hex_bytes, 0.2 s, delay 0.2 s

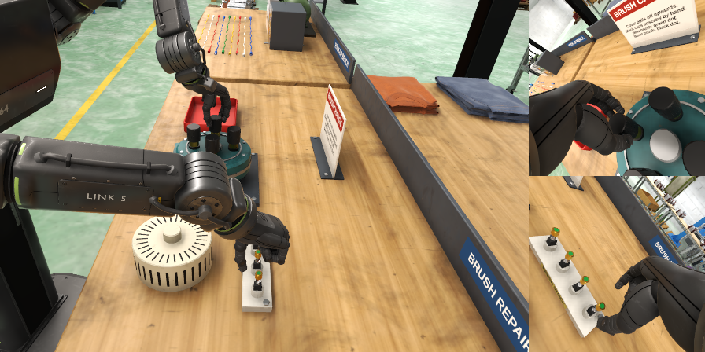R 27 462 440, 0 100 0, 91 0 42, 30, tips 13 10 105, 12 69 105, 5 37 62, -9 33 56, -18 33 50. L -86 419 842, 0 100 0, -58 0 -81, 29, tips 12 -19 104, 20 -60 106, 5 -60 105, -9 -36 47, -18 -35 43. Base. Camera 1435, 4 56 83, 100 -7 0

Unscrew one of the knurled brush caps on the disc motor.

8038058018008008009E48008008008008008008008008008008008008008008008048048037F7805D5F9148008008007FF7F28008077EF80180280F8327F8804829800800800
